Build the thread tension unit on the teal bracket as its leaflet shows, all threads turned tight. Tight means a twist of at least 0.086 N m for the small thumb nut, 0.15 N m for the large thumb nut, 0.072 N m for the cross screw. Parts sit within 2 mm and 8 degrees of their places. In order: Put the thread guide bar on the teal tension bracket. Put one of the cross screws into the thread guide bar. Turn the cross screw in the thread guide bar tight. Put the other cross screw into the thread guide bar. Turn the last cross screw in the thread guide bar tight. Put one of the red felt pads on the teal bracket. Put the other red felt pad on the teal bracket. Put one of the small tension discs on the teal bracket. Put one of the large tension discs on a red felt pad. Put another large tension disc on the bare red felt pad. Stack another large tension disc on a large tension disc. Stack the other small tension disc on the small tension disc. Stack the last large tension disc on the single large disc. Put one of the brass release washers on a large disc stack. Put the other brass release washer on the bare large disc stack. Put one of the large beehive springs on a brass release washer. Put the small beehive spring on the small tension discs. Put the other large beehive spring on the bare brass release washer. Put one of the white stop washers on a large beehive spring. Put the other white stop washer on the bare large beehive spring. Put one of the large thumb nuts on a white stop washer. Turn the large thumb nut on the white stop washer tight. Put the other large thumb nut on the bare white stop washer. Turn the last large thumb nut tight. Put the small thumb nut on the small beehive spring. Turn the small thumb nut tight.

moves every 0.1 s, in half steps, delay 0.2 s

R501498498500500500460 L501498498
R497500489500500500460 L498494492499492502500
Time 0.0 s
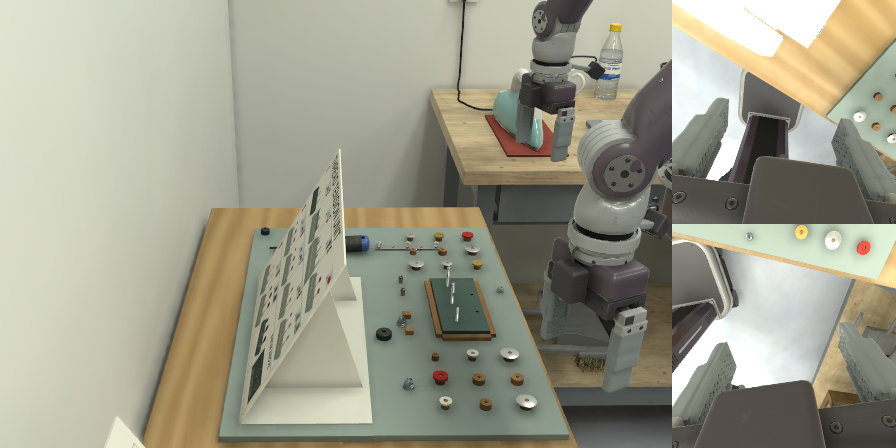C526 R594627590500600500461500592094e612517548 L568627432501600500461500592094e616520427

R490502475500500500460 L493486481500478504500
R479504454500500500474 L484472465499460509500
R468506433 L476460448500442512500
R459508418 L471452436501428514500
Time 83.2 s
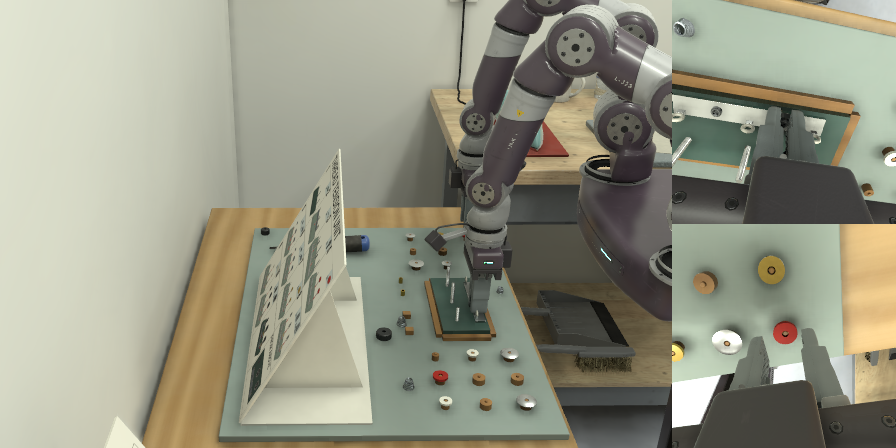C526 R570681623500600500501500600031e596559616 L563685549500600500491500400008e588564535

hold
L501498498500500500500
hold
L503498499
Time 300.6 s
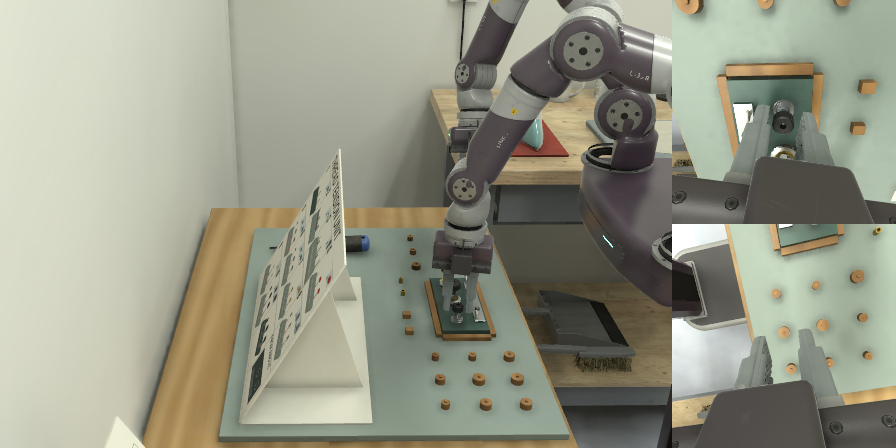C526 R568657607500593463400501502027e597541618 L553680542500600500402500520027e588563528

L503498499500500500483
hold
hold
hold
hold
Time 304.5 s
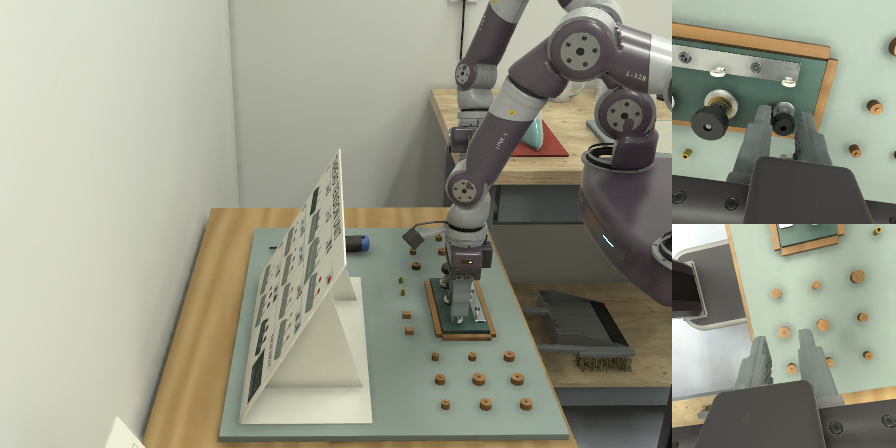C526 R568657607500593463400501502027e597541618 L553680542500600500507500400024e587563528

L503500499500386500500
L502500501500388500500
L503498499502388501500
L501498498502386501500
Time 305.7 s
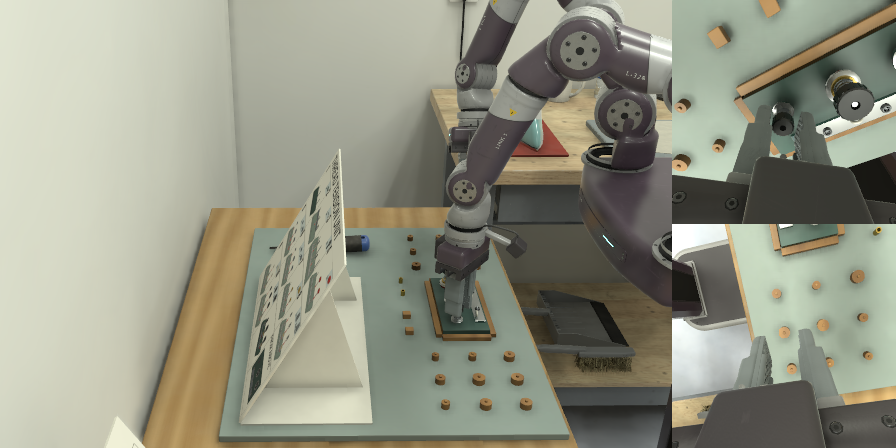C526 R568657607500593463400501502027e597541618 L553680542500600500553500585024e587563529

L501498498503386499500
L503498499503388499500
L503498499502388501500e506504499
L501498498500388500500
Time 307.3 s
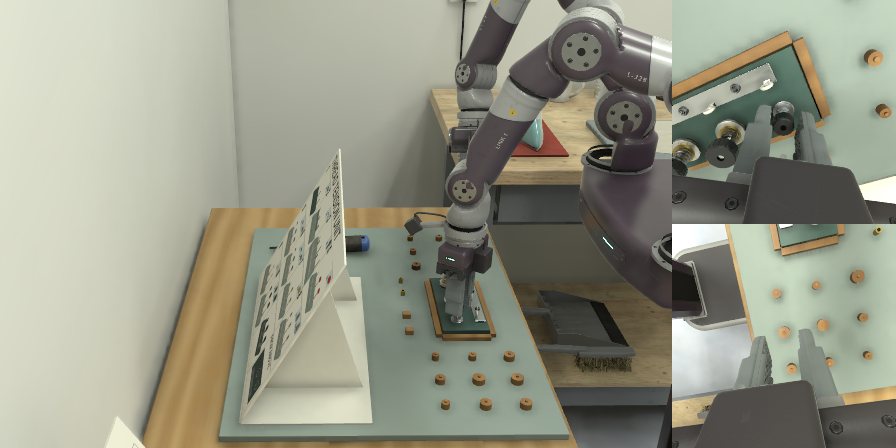C526 R568657607500593463400501502027e597541618 L553680542500600500445500416024e587563528

hold
hold
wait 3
L503498499500548500500
L503498499500594500500
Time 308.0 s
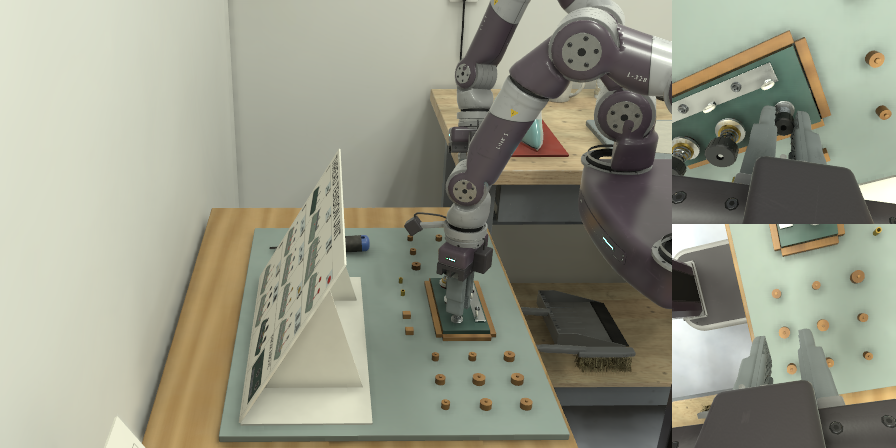C526 R568657607500593463400501502027e597541618 L553680542500600500446500416017e587563528

L501498498497610501500
L501498498497612501500
L501498498500614500500
L501498498500612500500
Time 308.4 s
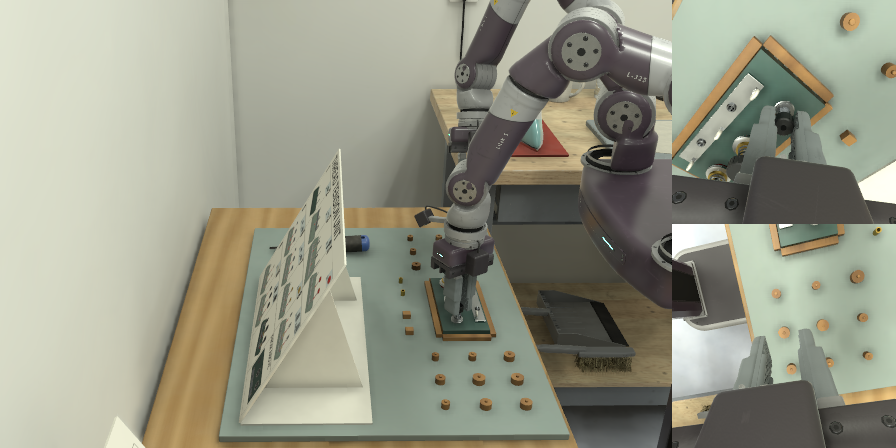C526 R568657607500593463400501502027e597541618 L553680542500600500410500456017e587563528

L501498498500612500500
L501498498498612499500
L501498498497612501500
L501498498499614502500
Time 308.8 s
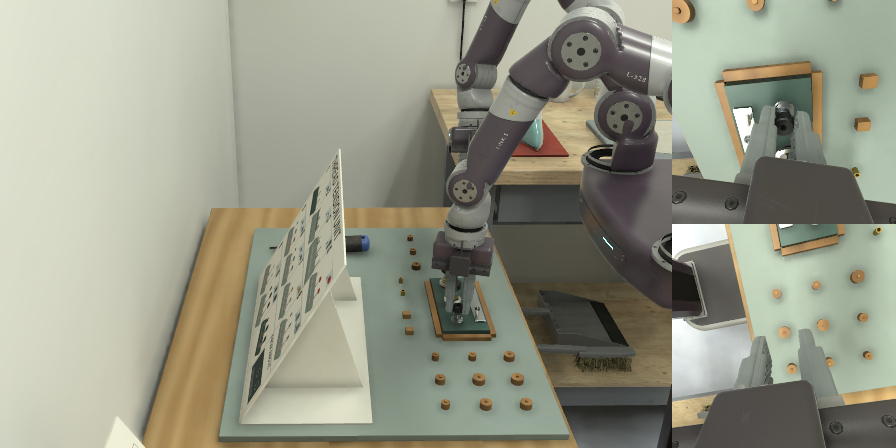C526 R568657607500593463400501502027e597541618 L553680542500600500412500547017e587563528

L501498498500612500500
L501498498498612499500
L501498498498612499500
L501498498497614501500
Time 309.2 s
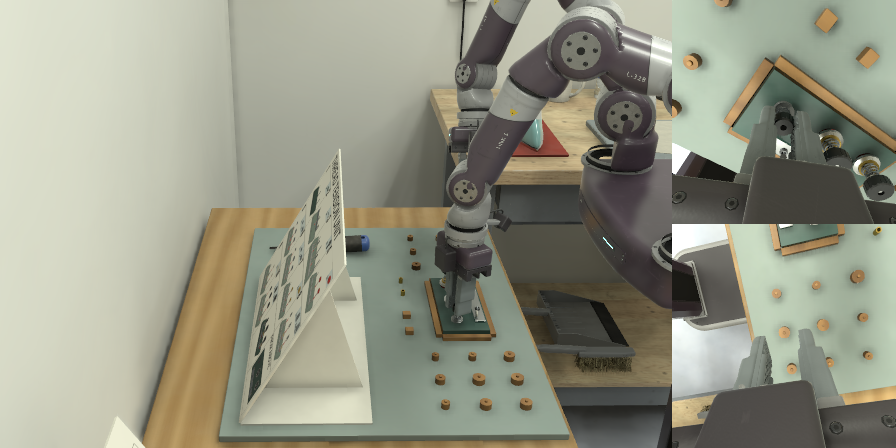C526 R568657607500593463400501502027e597541618 L553680542500600500466500594017e587563528

L501498498499614502500
L501498498500614500500e506504499
Re493498503 L501498498498612499500
L501498498499612502500e503502499
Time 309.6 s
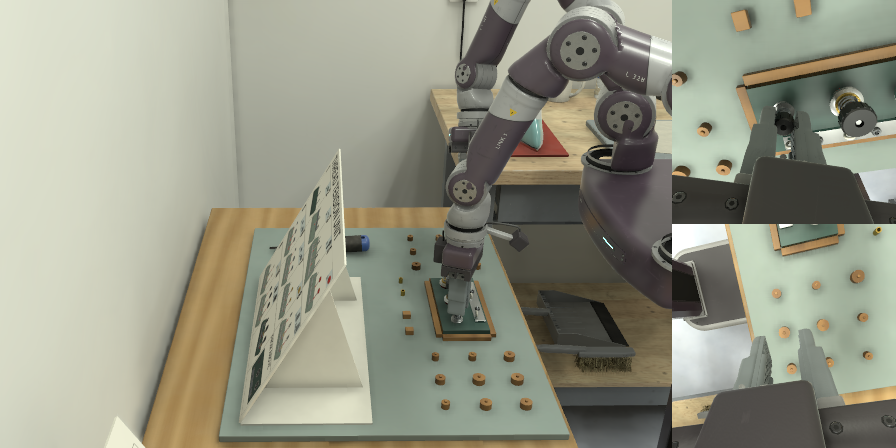C526 R568657607500593463400501502027e597541618 L553680542500600500547500588017e587563528

Re492498502 L501498498499612502500
L501498498499612502500
L501498498499614502500
L503498499499614502500
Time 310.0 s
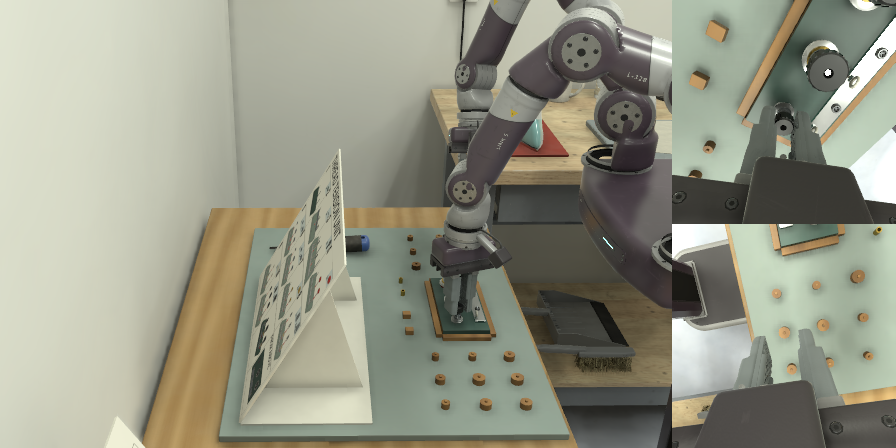C526 R569657607500593463400501502027e597541618 L553680542500600500597500524017e587563528

L503498499499612502500
L503498499497612501500
L503498499498614499500
L503498499500614500500e504504498
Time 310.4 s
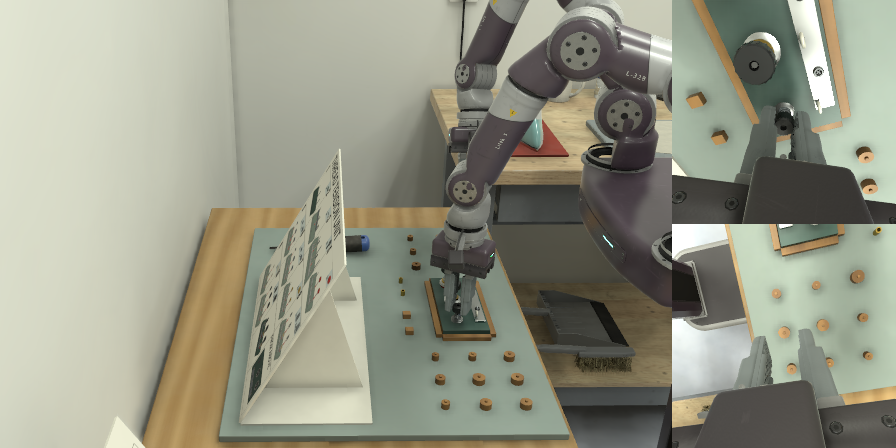C526 R568657607500593463400501502027e597541618 L553680542500600500583500444017e587563528

L503498499500612500500
R503498499 L501498498500604500510
L501498498500566500507
hold
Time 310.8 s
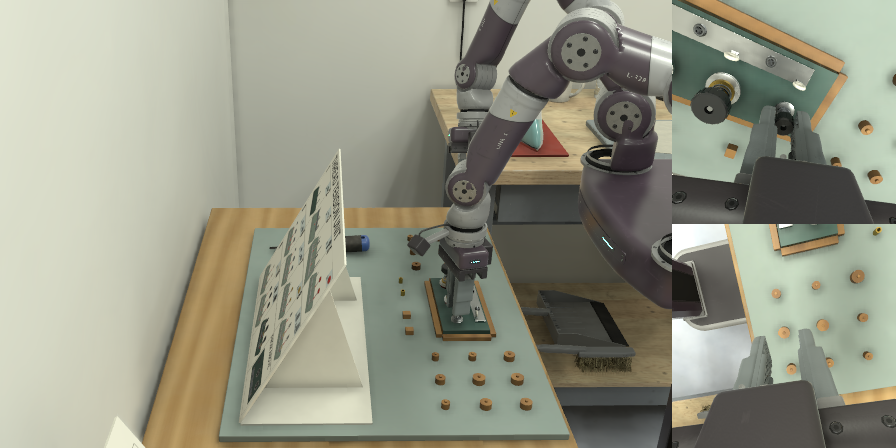C526 R568657607500593463400501502027e597541618 L553680542500600500514500401017e587564528

L502500501500504500500
hold
L501498498
hold
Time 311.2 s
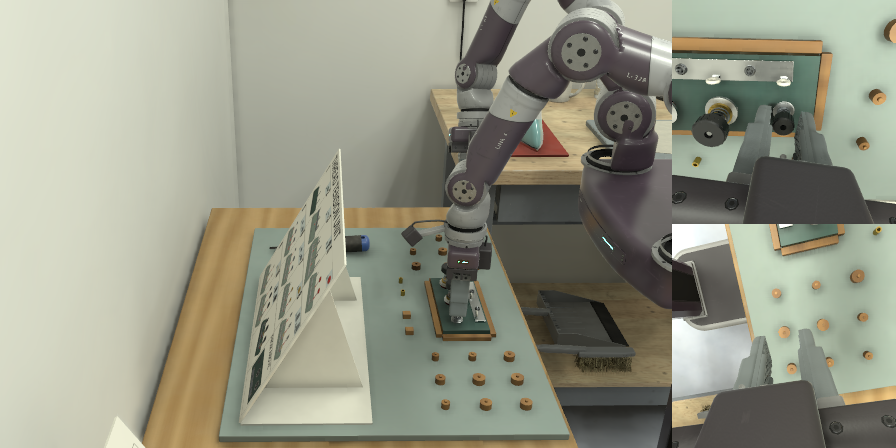C526 R568657608500593463400501502027e597541618 L553680542500600500484500401024e587564528

hold
hold
L503498499502452501500
L503498499502406501500
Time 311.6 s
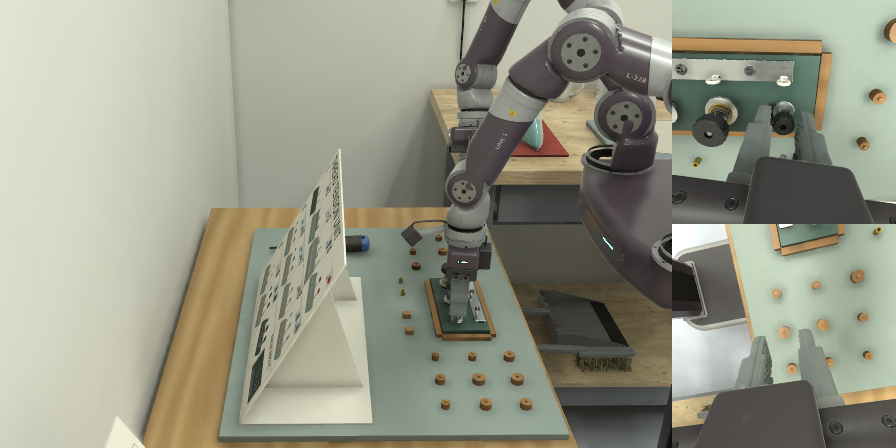C526 R568657607500593463400501502027e597541618 L553680542500600500484500401024e587564528

L501498498500388500500
L501500498500388500500
L503500499500388500500
L503498499500388500500
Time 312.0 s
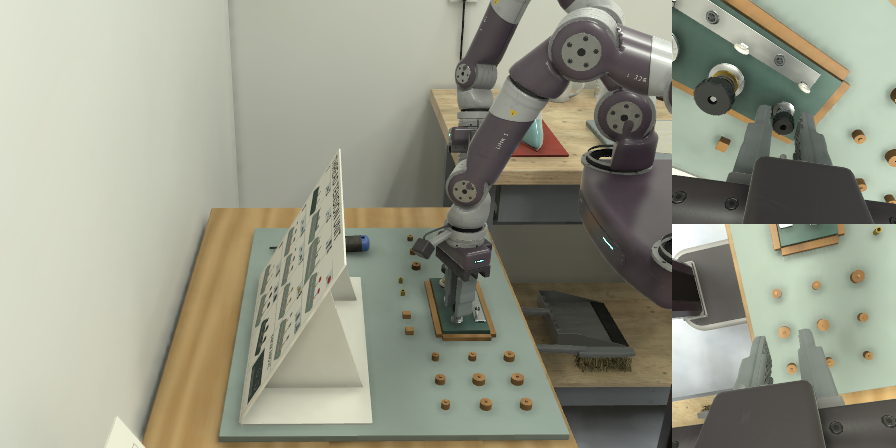C526 R568657607500593463400501502027e597541618 L553680542500600500547500412024e587563528

L503498499502388501500
L501498498502388501500
L501498498500386500500
L501498498501386498500
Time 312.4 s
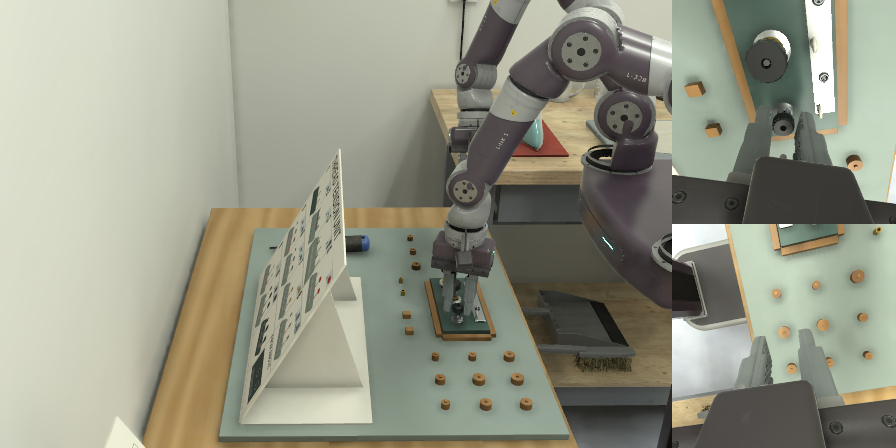C526 R568657608500593463400501502027e597541618 L553680542499600500597501476024e587563528

L503500499502386501500
L503500499502388501500
L503498499500388500500
L501498498501388498500
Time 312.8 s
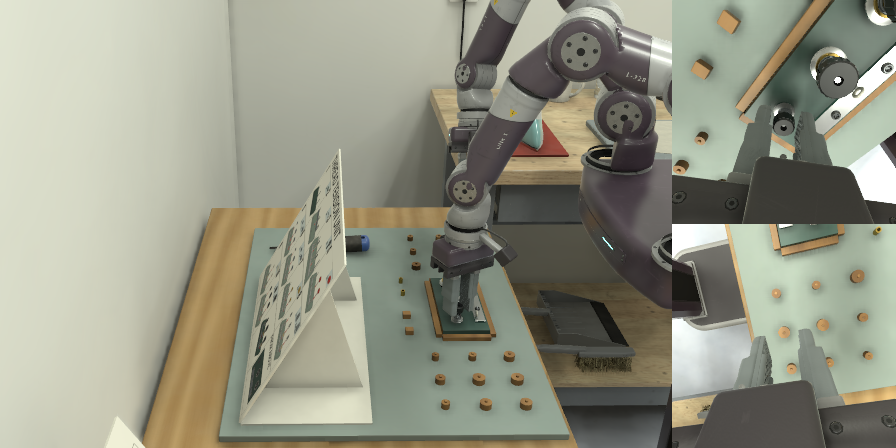C526 R568657607500593463400501502027e597541618 L553681542499600500583501556024e587563528

L501498498503388499500
L501498498502386501500
L503498499502386501500
L503500499502388501500
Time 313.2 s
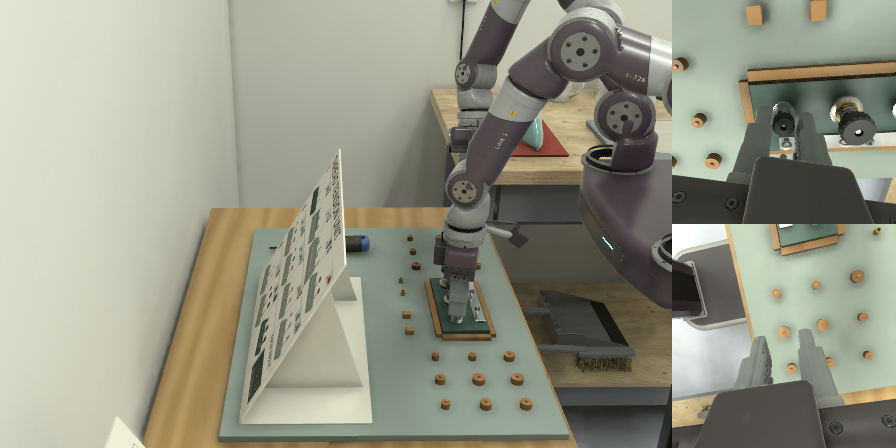C526 R568657608500593463400501502027e597541618 L553680542500600500514500599024e587563528

L503500499500388500500
L501498498500386500500
L500498500502388501500
L503498499502388501500
